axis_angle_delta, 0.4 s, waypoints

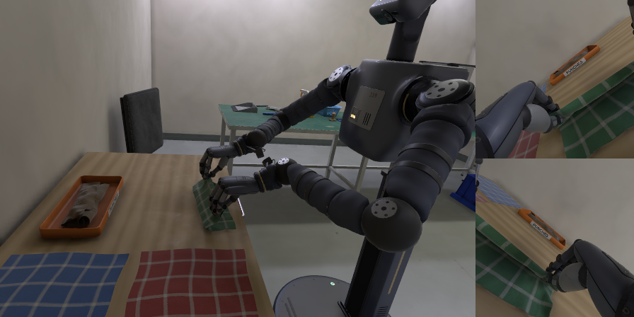R 568 -137 858, 45 8 -89, 88 15 46, 0, tips 16 36 126, 23 50 126, 3 50 126, -12 47 122, -27 49 109. L 554 77 858, 46 -2 -89, -89 3 -46, 0, tips 15 -38 125, 20 -51 126, 4 -50 126, -12 -47 122, -28 -49 110. Base. Camera 650 769 1279, -19 -91 -36, -98 17 9

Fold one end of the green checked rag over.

right position: -1.9 -0.1 -1.5; rotation: 0.16 -0.99 0.00 8.3; thumb: 0.1 2.0 -0.7; index: -0.3 -1.1 -0.4; middle: 0.1 -0.5 -0.2; ring: 0.0 0.0 0.0; little: 0.0 0.0 0.0
left position: -1.9 -0.2 -1.5; rotation: -0.03 -1.00 0.00 8.4; thumb: 0.1 -1.8 -0.6; index: -0.1 1.1 -0.4; middle: 0.1 0.5 -0.2; ring: 0.0 0.0 0.0; little: 0.0 0.0 0.0
base: 0.0 0.0 0.0
